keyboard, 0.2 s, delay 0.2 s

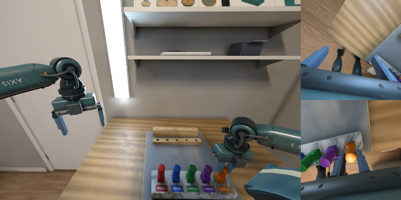R 302 423 264, 0 100 1, 100 0 -1, 27. L -245 241 304, 0 100 0, 91 0 41, 110. Base. Camera 546, 0 40 92, 100 0 0

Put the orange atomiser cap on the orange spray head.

R> r4 x27
